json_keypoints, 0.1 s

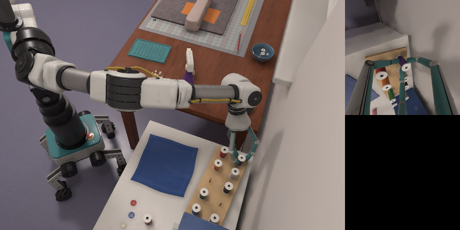R 619 -669 52, -3 -48 -88, 1 -88 48, 24, tips 0 -17 199, 18 10 199, -16 9 199. Base. Camera 221 -937 971, 23 50 -84, 91 -41 1
{"arm": {"points": [622.4, -611.5, 157.2, 618.6, -650.0, 41.4, 619.1, -688.8, 62.8], "thumb": [0.0, -16.9, 198.8], "index": [17.8, 10.1, 199.1], "middle": [-16.0, 8.6, 199.1]}, "base": [0.0, 0.0, 0.000]}

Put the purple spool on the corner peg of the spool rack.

{"arm": {"points": [621.9, -611.9, 150.4, 618.1, -656.9, 38.3, 618.5, -682.7, 52.5], "thumb": [0.0, -15.4, 197.9], "index": [-0.1, 6.1, 194.0], "middle": [1.1, 4.7, 194.0]}, "base": [0.0, -0.2, 0.000]}
